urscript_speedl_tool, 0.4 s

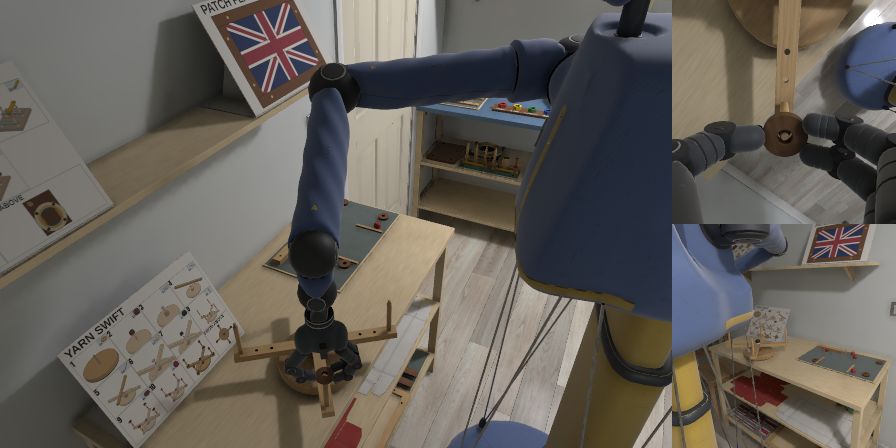R -66 919 712, 0 100 2, 99 0 15, 31, tips 0 -28 158, 15 25 160, -15 26 160. Base. Camera 1112, -2 58 82, 100 4 0

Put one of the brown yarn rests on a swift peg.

speedl(in_tool([-0.002, 0.000, 0.065, 0.00, 0.00, 0.00]), a=5)
rq_move(228)
set_thumb([0.000, 0.000, 0.000])
set_index([0.000, 0.000, 0.000])
set_middle([0.000, 0.000, 0.000])
set_base([0.000, 0.000, 0.000])
